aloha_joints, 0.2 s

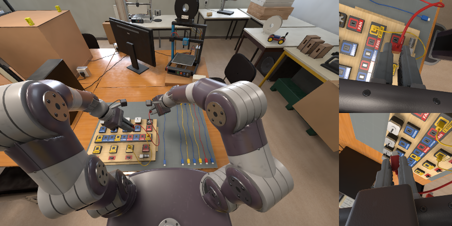R joints -24 -1 39 94 57 29 36, 439 79 248, 27 56 -78, -78 -35 -52, 14. L joints 21 1 15 121 -147 -59 -124, 333 183 250, 1 -49 -87, -99 -12 6, 14. Torso joints 623. Base. Camera 17 -2 763, 62 -2 -79, -3 -100 0
[0.365, 0.011, 0.271, 2.106, -2.570, -1.026, -2.167, 0.15, -0.419, -0.010, 0.677, 1.637, 0.998, 0.502, 0.636, 0.14, 0.623, 0.000, 0.000, 0.000]

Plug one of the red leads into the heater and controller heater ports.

[0.484, 0.015, 0.319, 2.122, -2.530, -0.996, -2.412, 0.00, -0.513, -0.038, 0.607, 1.790, 0.909, 0.410, 0.919, 0.00, 0.623, 0.000, 0.000, 0.000]
